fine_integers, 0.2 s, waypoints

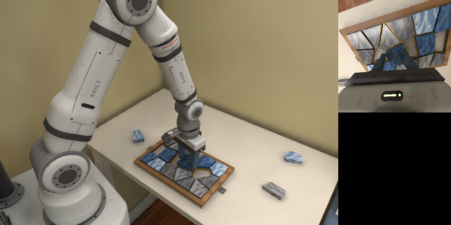R 445 -35 53, 0 0 -100, -1 100 0, 53. Camera -22 -525 729, 51 64 -57, 77 -64 -3
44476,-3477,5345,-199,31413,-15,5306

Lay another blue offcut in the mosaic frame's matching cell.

44585,-3503,4623,-220,31412,-14,4335
